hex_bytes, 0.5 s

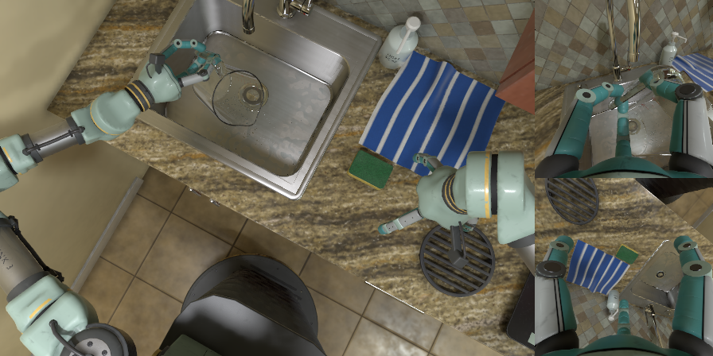R 267 729 69, 0 100 0, -88 0 47, 142, tips 0 -82 147, 71 41 147, -71 41 147. L -141 830 399, 72 22 66, 68 -45 -58, 28, tips 0 38 146, 7 -5 144, -16 -11 147. Camera 1042, -1 99 16, 100 1 0

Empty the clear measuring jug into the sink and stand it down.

800800800800800800000800800800800800800800800800565AE992E4F95D3563E89800800800800800800800800800
